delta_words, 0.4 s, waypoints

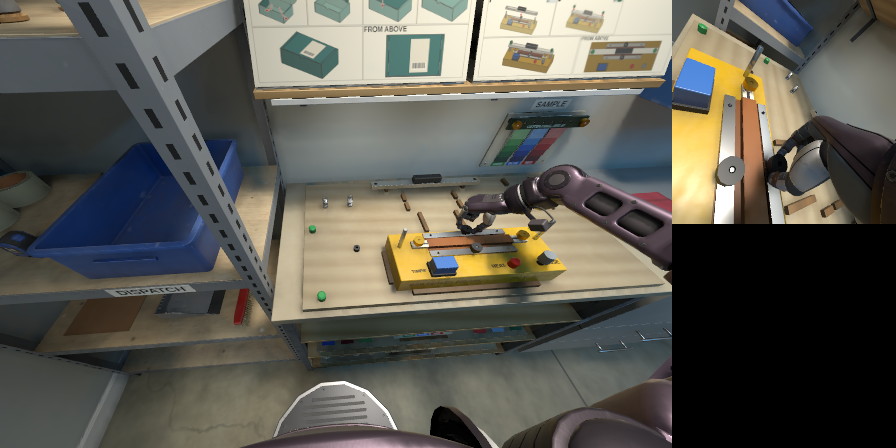R 337 442 374, 0 100 0, -81 0 58, 11, tips 11 22 105, 15 54 106, 6 38 58, -9 35 52, -18 34 47. Base. Camera 546, 0 75 66, 100 0 0

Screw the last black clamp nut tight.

R right 0 tipaway 0 open 6t504495499i497505499m500500500r500500500l500500500 B500500500
